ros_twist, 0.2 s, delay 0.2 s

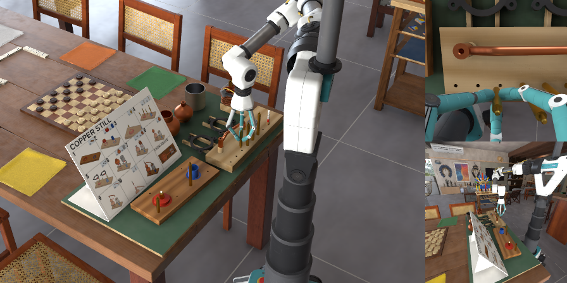R 262 -315 111, 0 1 -100, -74 -67 0, 7, tips 0 -9 199, 9 5 200, -9 5 199. Base. Camera -121 1396 1496, 22 -75 -63, -96 -28 0

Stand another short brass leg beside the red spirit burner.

twist: {linear: {x: 0.144, y: 0.173, z: 0.043}, angular: {x: 0.00, y: 0.00, z: 0.00}}
gripper: {position: 0.000}
thumb: {thumb_x: 0.000, thumb_y: 0.000, thumb_z: 0.000}
index: {index_x: 0.000, index_y: 0.000, index_z: 0.000}
middle: {middle_x: 0.000, middle_y: 0.000, middle_z: 0.000}
cmd_vel: {linear: {x: 0.000, y: 0.000}, angular: {z: 0.00}}
